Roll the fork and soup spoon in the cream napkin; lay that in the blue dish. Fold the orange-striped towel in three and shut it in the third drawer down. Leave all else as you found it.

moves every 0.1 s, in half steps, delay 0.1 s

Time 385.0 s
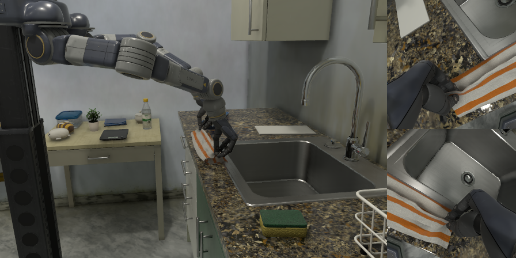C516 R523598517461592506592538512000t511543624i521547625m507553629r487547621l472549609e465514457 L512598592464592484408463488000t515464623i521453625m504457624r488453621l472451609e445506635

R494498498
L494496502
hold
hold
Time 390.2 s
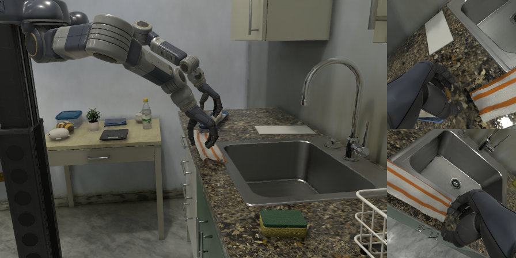C516 R500586511492599507599508513032t515523624i521571625m504571625r487571622l472573609e452502436 L519582600490599496401489487042t515482625i521425625m504425626r488425621l472422609e440493639

R392500527503500480500e477548479 L515482483505502484500
R400498526503500482500e485550491 L513482485505502484500
R437496516503500488500e490534495 L506488492505500490500
R478498507 L500496498502500496500
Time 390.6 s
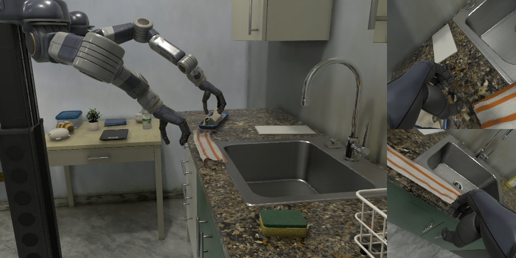C516 R482586516504599509599495512032t515523624i521571625m504571625r487571622l472573609e447512433 L523579597499600500401499487042t515482625i521425625m504425626r488425621l472422609e442490637

hold
L498500500
hold
L496498500
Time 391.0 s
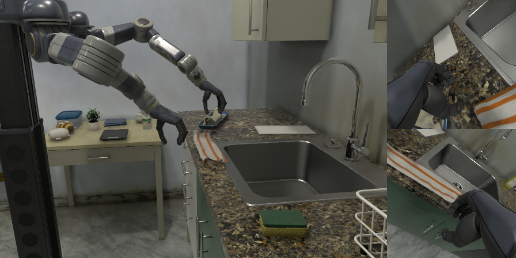C516 R482586516504599509599495512032t515523624i521571625m504571625r487571622l472573609e447512433 L523579597500600500401500487042t515482625i521425625m504425626r488425621l472422609e442490637

B500503500
B499514500
B498528500
B497541499
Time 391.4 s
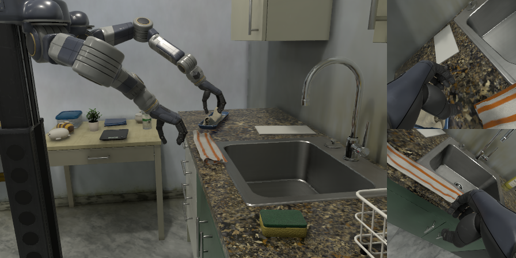C516 R481586520504599510599495512032t515523624i521571625m504571625r487571622l472573609e446512439 L522578600500600501401500488042t515482625i521425625m504425626r488425621l472422609e440490643

B497551499
B497556499
B497555500
B497550500
